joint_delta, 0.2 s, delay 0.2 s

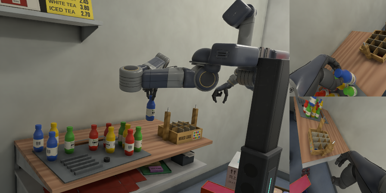R joints 92 63 -60 84 89 -93 -54, 390 -481 249, 0 0 -100, 78 63 0, 38, tips 15 21 124, 24 73 125, 7 73 125, -9 40 66, -21 39 60. L joints 54 87 -77 119 68 -76 45, 452 136 309, 0 0 -100, -94 34 0, 23, tips 15 -28 124, 24 -66 125, 6 -65 125, -10 -43 56, -22 -42 51. Torso joints 700. Base. Camera -504 1070 564, 72 -67 -19, -67 -74 8

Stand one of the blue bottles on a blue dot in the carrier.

R500501501500501499500501t500500500i500499500m500499500r500500499l500500499 L332494466448481540482485t502487497i499508498m500506498r500500500l501501501 B500500500
